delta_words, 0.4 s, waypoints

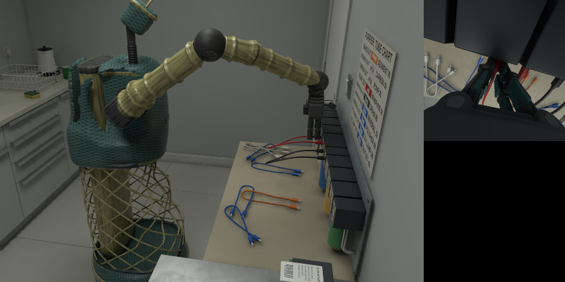R 434 643 1483, 4 100 -2, -19 -1 -98, 12. Base. Camera 1688, 0 41 91, 100 0 0

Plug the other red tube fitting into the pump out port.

R right 8 near 1 tipright 1 close 12 B500500500
